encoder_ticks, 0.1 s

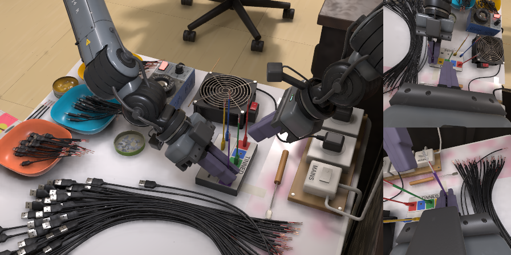R joints 32 15 -61 57 -38 4 16, 484 55 45, 15 78 -61, 98 -19 -1, 8. L joints 60 39 -94 82 -45 16 -153, 446 100 126, -13 -63 -76, -98 20 0, 0. Torso joints 338. Base. Camera 1107 116 780, -70 -15 -70, -19 98 -2
2413,2215,1354,2697,1619,2089,2230,8,2731,2494,973,2984,1541,2235,310,0,338,0,0,2048

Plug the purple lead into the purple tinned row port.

2415,2201,1346,2663,1628,2098,2217,0,2732,2495,974,2986,1540,2235,311,0,338,0,0,2048
